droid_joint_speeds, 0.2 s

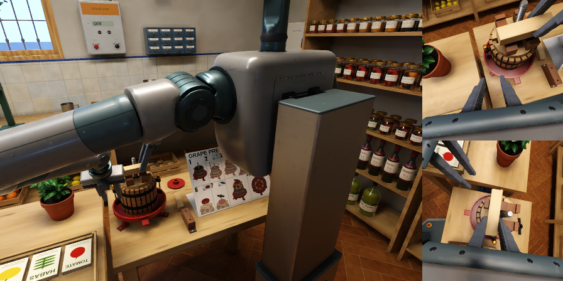R joints 66 -4 -83 96 -125 82 15, 499 246 1033, 17 33 -93, 98 -16 12, 29. L joints 13 83 -46 136 -139 52 45, 432 390 980, 43 -14 -89, -31 -95 0, 40. Torso joints 882. Base. Camera -385 484 1528, 76 -51 -40, -56 -83 -1

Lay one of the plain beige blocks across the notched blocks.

[-0.04, 0.02, -0.03, -0.02, -0.03, -0.04, -0.02, 0.85, 0.00, 0.00, 0.00, 0.00, 0.00, 0.00, 0.00, 0.69, 0.000, 0.000, 0.000, 0.00]
